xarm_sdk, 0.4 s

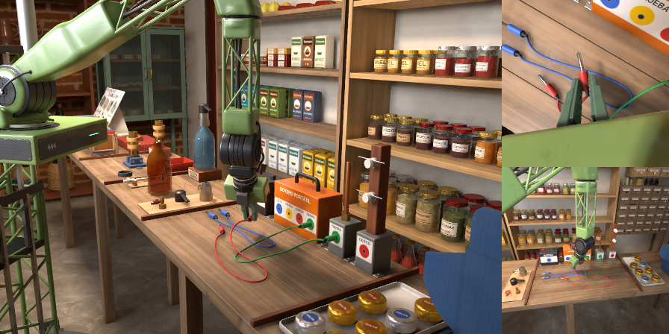R 710 59 47, 1 42 -91, 100 -3 -1, 13. Base. Camera 1016 -1151 501, -24 94 -24, 97 25 0
arm.set_servo_cartesian([710.2, 58.9, 46.7, -179.6, -24.8, 88.1])
arm.set_gripper_position(110)
base.move(0.0, 0.0, 0.0)

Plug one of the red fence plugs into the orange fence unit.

arm.set_servo_cartesian([746.5, 54.4, 49.1, -179.8, -24.9, 70.1])
arm.set_gripper_position(0)
